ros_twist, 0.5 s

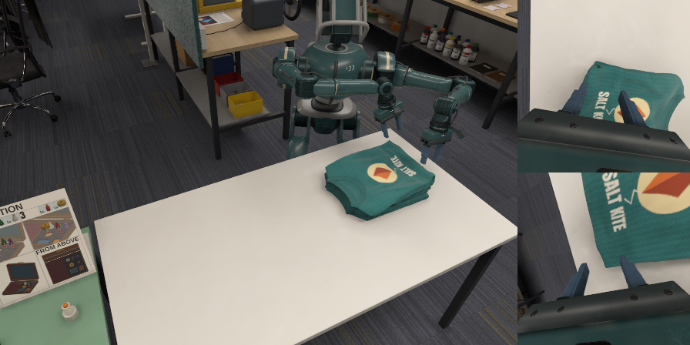R 295 256 169, 7 36 -93, 52 -81 -27, 56. L 468 371 170, 23 -2 -97, 54 -83 14, 56. Base. Camera 1656 -120 1084, -74 -10 -66, -13 99 -1

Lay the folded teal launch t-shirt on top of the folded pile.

right_twist: {linear: {x: 0.002, y: -0.055, z: 0.059}, angular: {x: -0.12, y: 0.03, z: 0.02}}
right_gripper: {position: 0.063}
left_twist: {linear: {x: -0.038, y: -0.003, z: 0.055}, angular: {x: 0.00, y: 0.06, z: -0.01}}
left_gripper: {position: 0.062}
cmd_vel: {linear: {x: 0.000, y: 0.000}, angular: {z: 0.000}}
